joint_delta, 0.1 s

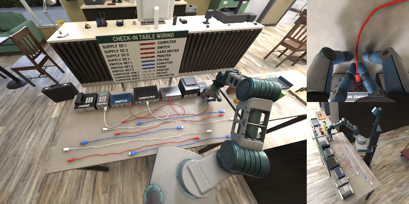R joints 52 -54 46 81 -4 47 -65, 654 -97 27, 11 5 -99, 34 94 9, 16, tips 0 -27 157, 27 0 157, 0 8 156, -11 0 158. Torso joints 578. Base. Head 16 54. Camera 8 182 721, 57 16 -81, 27 -96 0

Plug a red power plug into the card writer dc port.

R505494493507498491499499t500501500i500500500m500499501r508500497 B500500500
